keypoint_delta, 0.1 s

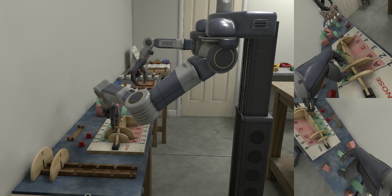R -39 351 1582, 25 97 6, -93 26 -25, 27, tips 15 26 125, 23 68 126, 7 68 126, -10 40 66, -21 39 60. L -163 477 1204, -1 100 3, -5 3 -100, 24, tips 15 -27 125, 24 -66 126, 6 -66 125, -10 -40 61, -22 -40 56. Base. Camera 553, 0 27 96, 100 1 0

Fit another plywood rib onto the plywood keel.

R500500500496501498504499500t500501500i500500500m500500500r500500500l500500500 L480474477504500497493499506t500501500i500500500m500501500r500501503l500500502 B500500500
